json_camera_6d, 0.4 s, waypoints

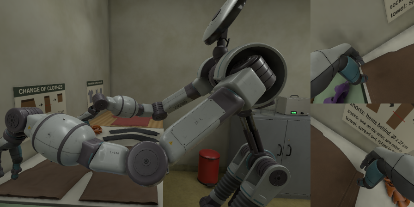R -454 208 1060, -2 99 16, -100 -3 5, 40, tips 22 28 153, 30 88 155, 6 88 154. L -557 264 647, -2 99 16, 100 3 -5, 40, tips 22 -28 153, 30 -88 155, 6 -88 154. Base. Camera 1291, 2 -99 -16
{"right": {"position": [-0.454, 0.208, 1.060], "rotation": [-0.057, 0.160, -0.986, -0.998, -0.030, 0.053], "gripper": 0.040, "thumb": [0.022, 0.028, 0.153], "index": [0.030, 0.088, 0.155], "middle": [0.006, 0.088, 0.154]}, "left": {"position": [-0.557, 0.264, 0.647], "rotation": [0.057, -0.161, 0.985, 0.998, 0.032, -0.052], "gripper": 0.040, "thumb": [0.022, -0.028, 0.153], "index": [0.030, -0.088, 0.155], "middle": [0.006, -0.088, 0.154]}, "base": [0.000, 0.000, 0.000]}

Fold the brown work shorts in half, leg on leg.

{"right": {"position": [-0.460, 0.224, 1.063], "rotation": [-0.057, 0.159, -0.986, -0.998, -0.033, 0.053], "gripper": 0.040, "thumb": [0.022, 0.027, 0.153], "index": [0.030, 0.088, 0.155], "middle": [0.006, 0.088, 0.154]}, "left": {"position": [-0.588, 0.288, 0.656], "rotation": [0.054, -0.160, 0.986, 0.998, 0.040, -0.049], "gripper": 0.040, "thumb": [0.022, -0.027, 0.153], "index": [0.030, -0.088, 0.155], "middle": [0.006, -0.088, 0.154]}, "base": [0.000, 0.000, 0.000]}
